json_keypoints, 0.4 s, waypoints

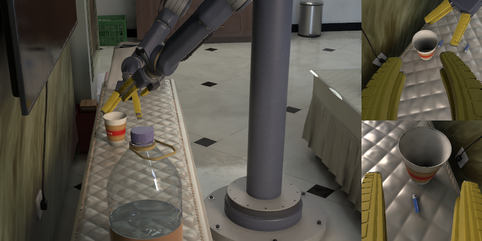R 566 -167 86, 49 64 -59, 79 -61 0, 110. L 578 10 236, 23 -73 -65, -95 -30 0, 59. Camera 1168 1697 821, -39 -85 -36, -91 42 -1
{"right": {"points": [507.5, -243.5, 157.7, 514.9, -127.5, 86.2, 617.9, -206.8, 86.5]}, "left": {"points": [550.8, 97.4, 313.0, 540.6, -2.0, 235.5, 616.1, 21.8, 235.6]}}

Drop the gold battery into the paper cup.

{"right": {"points": [484.4, -274.0, 173.5, 491.4, -157.5, 102.8, 594.7, -236.3, 102.6]}, "left": {"points": [550.9, 97.3, 313.0, 541.1, -1.9, 235.5, 615.9, 21.7, 235.5]}}
